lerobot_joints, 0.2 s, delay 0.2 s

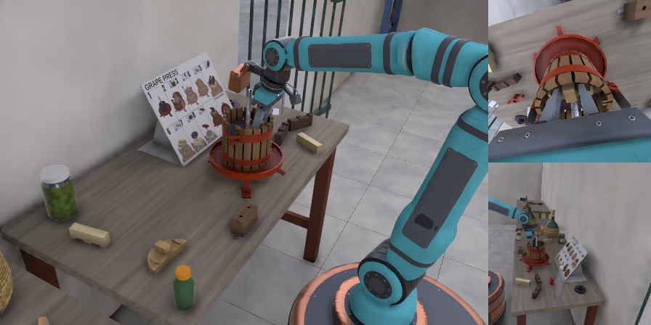R joints -4 -15 121 4 60 -16, 543 44 196, 23 8 -97, -31 95 0, 34. Camera -298 899 837, 61 -58 -55, -67 -74 4
{"j1.pos": -3.5, "j2.pos": -14.9, "j3.pos": 120.9, "j4.pos": 4.1, "j5.pos": 60.4, "j6.pos": -16.4, "grip.pos": 31}

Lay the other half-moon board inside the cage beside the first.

{"j1.pos": -4.2, "j2.pos": -15.8, "j3.pos": 117.0, "j4.pos": 3.6, "j5.pos": 65.4, "j6.pos": -15.3, "grip.pos": 31}
